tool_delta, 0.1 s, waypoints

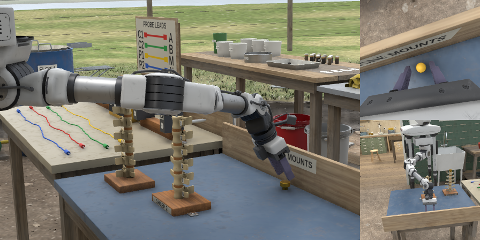R 280 496 1592, 44 88 17, 36 0 -93, 48. Base. Camera 546, -1 21 98, 100 3 0

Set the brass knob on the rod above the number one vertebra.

R491500517 B500500500
